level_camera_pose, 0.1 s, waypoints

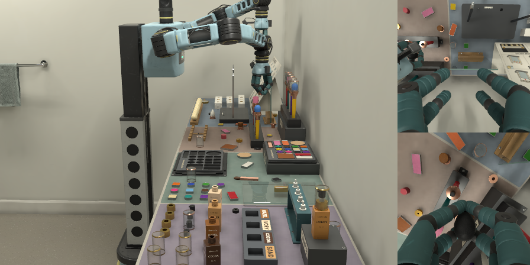R 280 412 2142, 0 100 0, 90 0 44, 0, tips 20 -2 129, 19 8 131, -19 5 129, -19 -5 129. L 295 223 2312, 0 100 0, 6 0 100, 36, tips 19 26 131, 19 -26 131, -19 -27 131, -19 26 131. Base. Camera 1424, 0 27 96, 100 2 0
R570603786500600500590500544000t500500500i500500500m500500500r500500500 L574556828500600500506500600036t500500500i500500500m500500500r500500500 B500500500

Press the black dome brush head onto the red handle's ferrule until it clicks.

R563608788500600500589500545000t498518489i500471481m500474483r500526483 L574556828500600500505500600037
